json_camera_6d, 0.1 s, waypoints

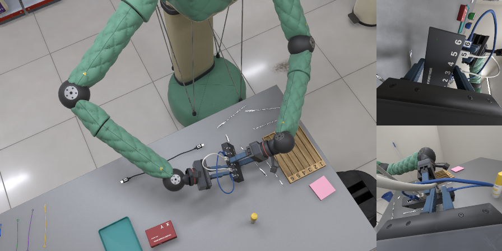R 147 177 1631, 97 -16 20, 23 89 -40, 15. L 197 149 1695, -85 40 35, -47 -27 -84, 70. Camera 1692, -6 -41 -91
{"right": {"position": [0.147, 0.177, 1.631], "rotation": [0.119, -0.430, -0.895, 0.227, 0.889, -0.398], "gripper": 0.015}, "left": {"position": [0.197, 0.149, 1.695], "rotation": [0.242, 0.878, -0.414, -0.472, -0.266, -0.841], "gripper": 0.070}}

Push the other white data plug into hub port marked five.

{"right": {"position": [0.147, 0.174, 1.630], "rotation": [0.116, -0.431, -0.895, 0.231, 0.888, -0.398], "gripper": 0.000}, "left": {"position": [0.196, 0.149, 1.695], "rotation": [0.243, 0.878, -0.413, -0.469, -0.266, -0.842], "gripper": 0.060}}
